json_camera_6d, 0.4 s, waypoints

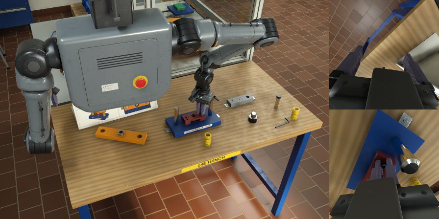R 178 10 1662, 1 77 64, 88 30 -36, 12. L -551 -1 1578, 1 77 64, 56 -53 63, 94. Base. Camera 1144, 0 -77 -64
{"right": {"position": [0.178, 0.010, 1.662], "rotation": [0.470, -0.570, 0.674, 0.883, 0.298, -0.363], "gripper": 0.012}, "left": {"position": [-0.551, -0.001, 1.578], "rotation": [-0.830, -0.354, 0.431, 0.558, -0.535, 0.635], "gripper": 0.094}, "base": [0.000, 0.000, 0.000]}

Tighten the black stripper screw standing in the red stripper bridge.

{"right": {"position": [0.178, 0.008, 1.661], "rotation": [0.469, -0.570, 0.675, 0.883, 0.297, -0.362], "gripper": 0.027}, "left": {"position": [-0.551, -0.002, 1.578], "rotation": [-0.830, -0.354, 0.431, 0.558, -0.535, 0.635], "gripper": 0.094}, "base": [0.000, 0.000, 0.000]}
